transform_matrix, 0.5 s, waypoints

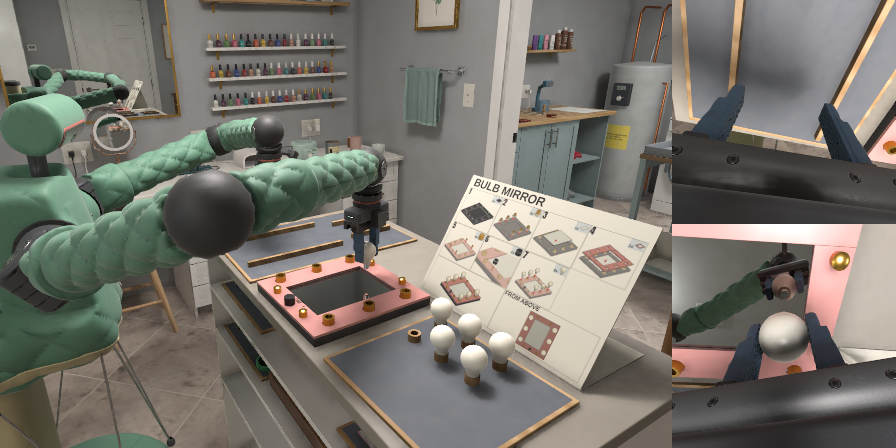R 748 -329 93, 0 -1 -100, 89 45 0, 43. L 610 8 133, 0 0 -100, 18 -98 0, 78. Base. Camera 308 -1269 552, 34 87 -35, 93 -37 -2
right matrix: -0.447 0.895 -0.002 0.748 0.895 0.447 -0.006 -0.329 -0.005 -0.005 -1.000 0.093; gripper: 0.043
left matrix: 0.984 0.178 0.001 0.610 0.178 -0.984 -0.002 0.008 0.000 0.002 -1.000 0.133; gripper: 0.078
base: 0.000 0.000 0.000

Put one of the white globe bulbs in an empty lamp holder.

right matrix: -1.000 0.029 -0.002 0.751 0.029 1.000 -0.004 -0.241 0.002 -0.004 -1.000 0.096; gripper: 0.038
left matrix: 0.984 0.178 0.001 0.610 0.178 -0.984 -0.001 0.008 0.001 0.001 -1.000 0.132
